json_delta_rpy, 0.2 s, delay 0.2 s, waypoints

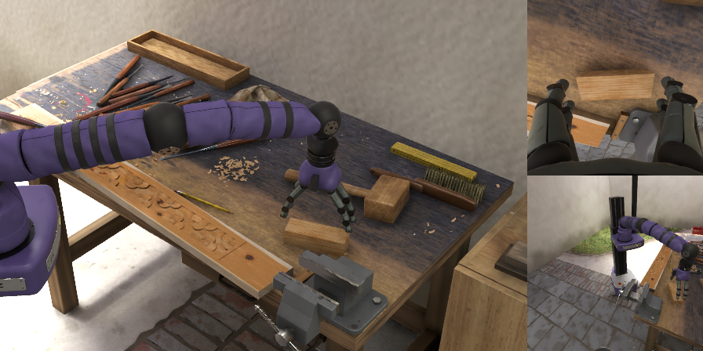R 746 81 80, 1 1 -100, 90 -43 1, 126, tips 18 -74 147, 18 74 147, -18 74 147, -18 -74 147. Camera 486 -1340 1204, 8 81 -58, 100 -9 1

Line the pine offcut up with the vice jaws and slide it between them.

{"arm": {"position": {"x": -0.6, "y": 0.5, "z": -5.0}, "rotation": {"roll": -0.5, "pitch": 0.6, "yaw": 1.4}, "thumb": {"thumb_x": 0.0, "thumb_y": 0.5, "thumb_z": -0.2}, "index": {"index_x": 0.0, "index_y": -0.1, "index_z": 0.1}, "middle": {"middle_x": 0.0, "middle_y": -0.1, "middle_z": 0.1}, "ring": {"ring_x": 0.0, "ring_y": 0.1, "ring_z": 0.1}}}
